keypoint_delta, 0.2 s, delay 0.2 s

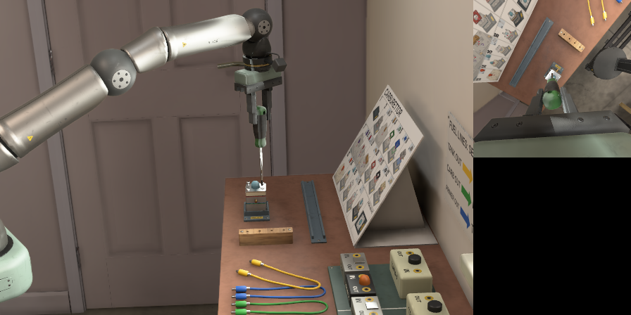R 27 582 1814, 0 100 0, -77 0 -63, 33. Base. Camera 845, -2 35 94, 100 5 0

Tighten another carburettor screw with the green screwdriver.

R500506501470501511533501486 B500500500
